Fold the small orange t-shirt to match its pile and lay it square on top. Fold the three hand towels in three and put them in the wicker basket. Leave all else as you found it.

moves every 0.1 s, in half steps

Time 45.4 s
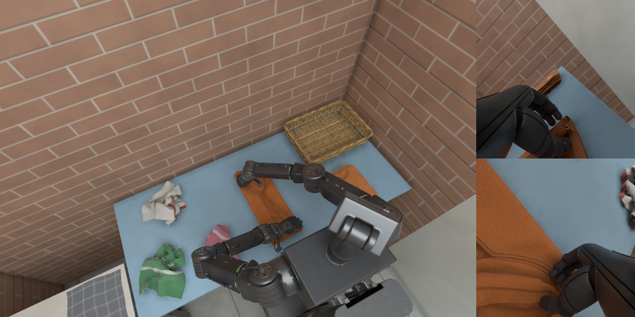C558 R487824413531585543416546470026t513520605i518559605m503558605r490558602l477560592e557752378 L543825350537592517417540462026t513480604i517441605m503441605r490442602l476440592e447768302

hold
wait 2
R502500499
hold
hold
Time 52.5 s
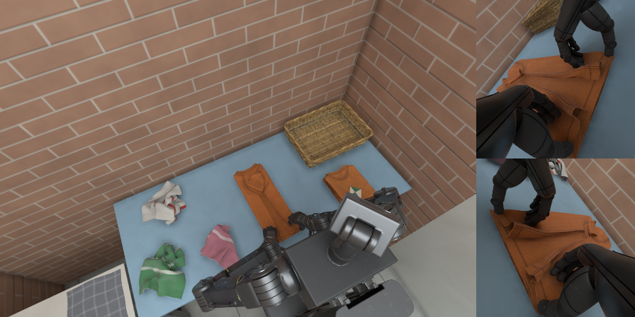C558 R543828354500600500421500561036t512515604i518563605m503563605r490564602l477565592e634777362 L514828340500600500494500400035t512485604i517437605m503437605r489436602l477434592e449776276

Ri499501500
Rm500501501
Li501500500
Lt500502500
Ri500501500 Lm500499500
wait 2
R500506500t500505500i500496500m500495500r500495500l500496500 L500506500t500496500i500505500m500505500r500505500l500505500
R498506501 L501506502
R496506502i500496500l500496500 L502506504t500496500r500505500l500505500
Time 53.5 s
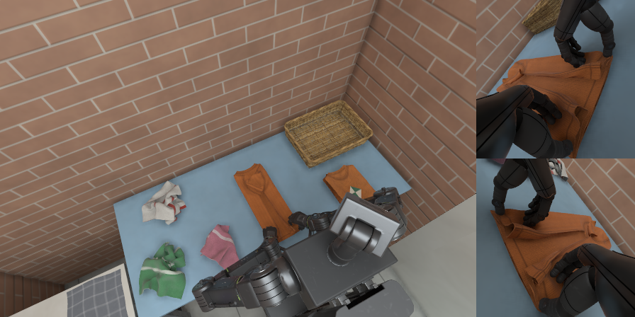C558 R543828354500600500420500561030t512518604i517561605m503560605r490560602l477562592e634777362 L514828340500600500494500400030t513483604i518440605m504440605r490440602l477438592e449776276

R495506503t500504500i500496500m500495500r500496500l500495500 L501506506t500496500i499505500m500505500r500505500l500505500
R495506504t500504500i500496500r500496500 L501506506t500496500i500505500r500505500l500505500
R495506504t500504500i500496500m500496500r500496500l500495500 L501506506t500496500i500505500m500504500r500506500l500505500
R495506504t500505500i500496500m500496500r500496500l500495500 L501506506t500495500i500505500m500504500r500506500l500505500
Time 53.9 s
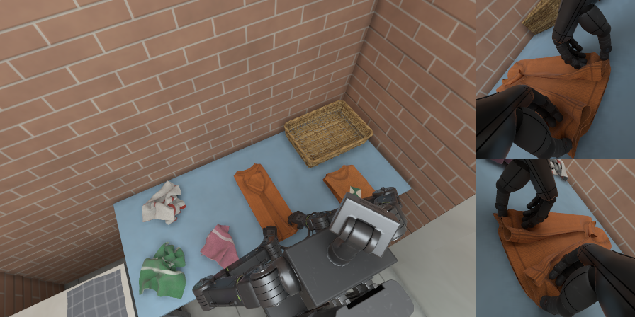C558 R542828355500600500420500561022t512521605i517556605m503555605r490556602l477557592e633777363 L514828341500600500494500400023t513481605i518445605m504445605r489446602l477444592e449777277

R495508503t500505500i500496500m500496500r500496500l500494500 L501506506t500495500i500505500m500504500r500506500l500505500
Rt500505500i500496501m500496501r500496500l500494500 Lt500495500i500505500m500504500r500506500l500505500
R498506501t501505500i500496501m500496501r500496500l500494500 L501508502t500494500i500506500m500504501r500506500l500505500
Rt501506499i500496500m500496500r500496500l500494500 Lt500494500i500506500m500504501r500506500l500505500
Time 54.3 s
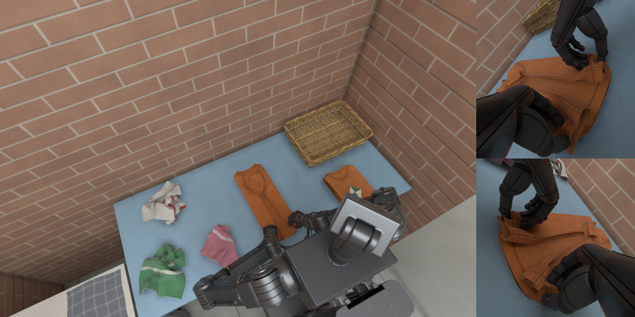C558 R541828355500600500420500561013t512525605i517551606m503551606r490551602l476550592e632777363 L515828342500600500494500400014t512477605i518450606m504450605r489453603l477450592e449777278

Rt501506500i501493500m500495500r500496500l500494500 Lt500493499i500506499m500505500r500506499l500505500
Rt500506500i501493500m500494500r500496500l501494500 L499506498t500492500i500507500m500505500r500506499l500505500
Ri500494500r500496500l501494500 Lt500492499i500506499m500505499r500506500l500505500
Rt500506500i500493499m500494500r500495500l501495500 Lt500495500i500506499m500505500r500505500l500505500
